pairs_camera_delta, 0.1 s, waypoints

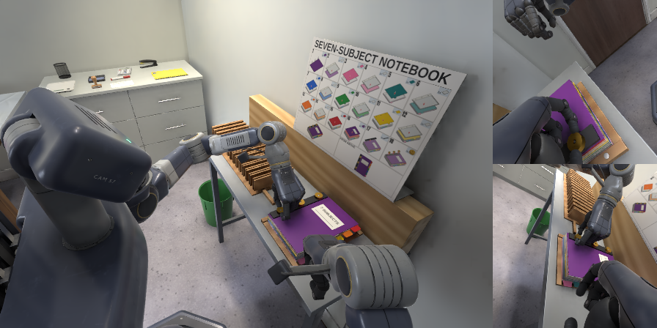R 131 227 496, 1 80 59, -1 -59 80, 19, tips 17 24 106, 17 70 108, 6 44 74, -10 41 66, -21 39 60. L 105 143 728, 1 80 60, -39 -55 74, 9, tips 15 -30 107, 24 -63 109, 6 -44 63, -10 -41 57, -21 -41 51. Base. Camera 594, -1 -80 -60

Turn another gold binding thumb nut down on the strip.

R: position x=-1 y=+0 z=+0 grip=-1 thumb thumb_x=+0 thumb_y=+0 thumb_z=+0 index index_x=+0 index_y=+0 index_z=+0 middle middle_x=+0 middle_y=+0 middle_z=+0 little little_x=+0 little_y=+0 little_z=+0 | L: position x=-2 y=+1 z=-2 rotation rx=+0.2 ry=+22.1 rz=+16.4 grip=-9 thumb thumb_x=+5 thumb_y=-13 thumb_z=-7 index index_x=-3 index_y=+16 index_z=-9 middle middle_x=+0 middle_y=-1 middle_z=-1 ring ring_x=-1 ring_y=-1 ring_z=-1 little little_x=+0 little_y=+0 little_z=+0 | base forward=+0 left=+0 turn_left=+0.0
